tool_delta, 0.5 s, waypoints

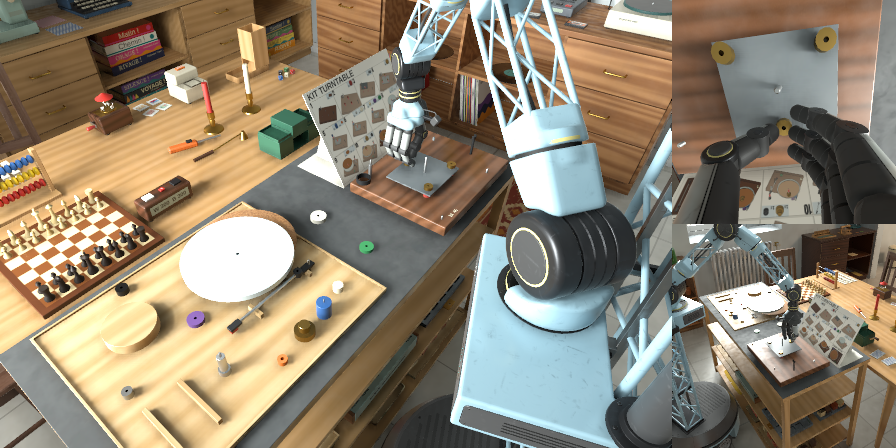R 205 783 1172, 6 100 -4, -75 2 -66, 12, tips 0 -19 176, 30 16 178, 0 16 178, -30 17 179. Base. Camera 1709, -1 67 74, 100 1 0

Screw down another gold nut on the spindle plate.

R500500509500499426501t500501500i500500500m500500501r500500500 B500500500
